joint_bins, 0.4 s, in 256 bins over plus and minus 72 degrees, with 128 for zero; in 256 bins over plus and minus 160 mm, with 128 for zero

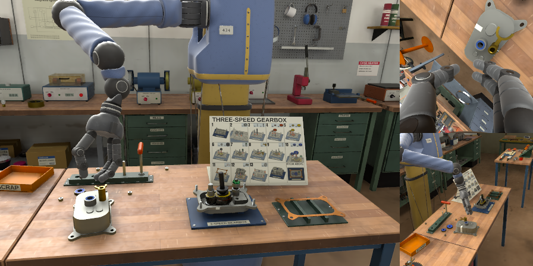R joints 84 60 -103 97 -57 -32 -8, 858 -524 169, 45 -22 -87, -53 72 -46, 28, tips 0 -26 177, 15 24 178, -15 25 178. Torso joints 918. Base. Camera 1659 -272 552, -95 6 -31, 6 100 2

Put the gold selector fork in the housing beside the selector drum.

128 124 134 118 113 145 173 47 128 128 128 128 128 128 128 128 128 128 128 128 128
